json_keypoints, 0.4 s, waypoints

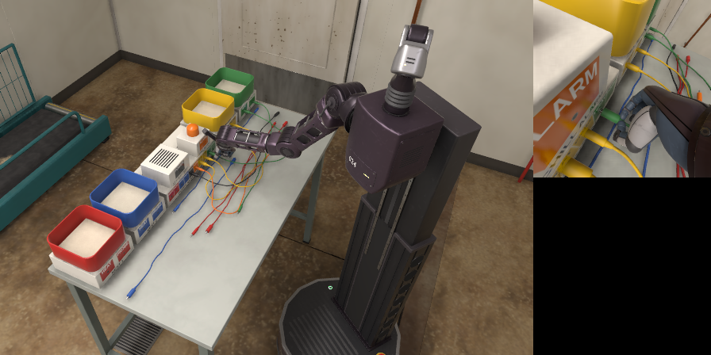R 268 -623 21, 40 -16 -90, -78 -57 -24, 0, tips 13 31 89, 16 45 91, 6 37 58, -8 34 52, -17 33 47. Base. Camera 790 652 1262, -36 -61 -70, -88 48 4
{"arm": {"points": [220.6, -604.3, 129.9, 276.1, -617.6, 23.8, 260.4, -629.0, 18.9], "thumb": [13.2, 30.7, 89.5], "index": [15.9, 44.7, 90.7], "middle": [5.6, 36.9, 58.3], "ring": [-8.4, 33.8, 52.4], "little": [-17.4, 32.9, 47.2]}, "base": [0.0, 0.0, 0.000]}

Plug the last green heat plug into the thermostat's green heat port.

{"arm": {"points": [226.2, -608.8, 134.3, 282.8, -622.9, 28.9, 267.3, -634.5, 24.0], "thumb": [15.9, 43.0, 82.7], "index": [18.1, 33.3, 83.7], "middle": [5.6, 36.9, 55.1], "ring": [-8.4, 33.8, 49.9], "little": [-17.4, 32.9, 44.6]}, "base": [-0.1, 0.1, 0.000]}
